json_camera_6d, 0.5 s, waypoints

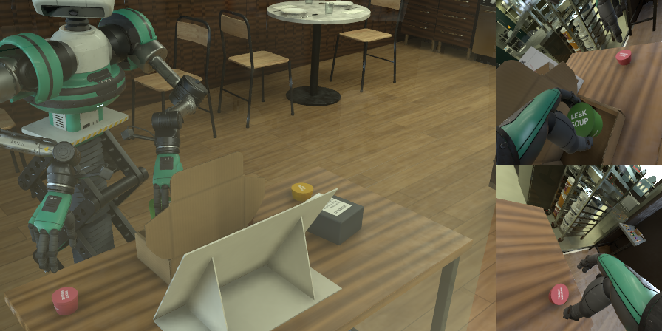R -415 197 1256, 0 90 44, -22 43 -88, 82, tips 15 -2 125, 24 95 125, 7 95 126, -10 40 66, -22 39 60. L -216 107 1441, -1 89 45, -8 -45 89, 57, tips 15 -8 124, 24 -81 125, 6 -79 125, -10 -43 56, -22 -42 51. Base. Camera 888, 0 -90 -44
{"right": {"position": [-0.415, 0.197, 1.256], "rotation": [0.975, 0.099, -0.201, -0.224, 0.427, -0.876], "gripper": 0.082, "thumb": [0.015, -0.002, 0.125], "index": [0.024, 0.095, 0.125], "middle": [0.007, 0.095, 0.126], "ring": [-0.010, 0.040, 0.066], "little": [-0.022, 0.039, 0.060]}, "left": {"position": [-0.216, 0.107, 1.441], "rotation": [-0.997, 0.030, -0.072, -0.078, -0.445, 0.892], "gripper": 0.057, "thumb": [0.015, -0.008, 0.124], "index": [0.024, -0.081, 0.125], "middle": [0.006, -0.079, 0.125], "ring": [-0.010, -0.043, 0.056], "little": [-0.022, -0.042, 0.051]}, "base": [0.000, 0.000, 0.000]}

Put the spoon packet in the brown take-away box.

{"right": {"position": [-0.414, 0.197, 1.256], "rotation": [0.975, 0.099, -0.200, -0.224, 0.427, -0.876], "gripper": 0.082, "thumb": [0.015, -0.002, 0.125], "index": [0.024, 0.095, 0.126], "middle": [0.007, 0.095, 0.126], "ring": [-0.010, 0.040, 0.065], "little": [-0.022, 0.039, 0.060]}, "left": {"position": [-0.208, 0.176, 1.458], "rotation": [-0.997, 0.031, -0.073, -0.080, -0.445, 0.892], "gripper": 0.042, "thumb": [0.017, -0.029, 0.122], "index": [0.023, -0.070, 0.124], "middle": [0.006, -0.069, 0.123], "ring": [-0.010, -0.042, 0.056], "little": [-0.022, -0.042, 0.051]}, "base": [0.000, 0.000, 0.000]}
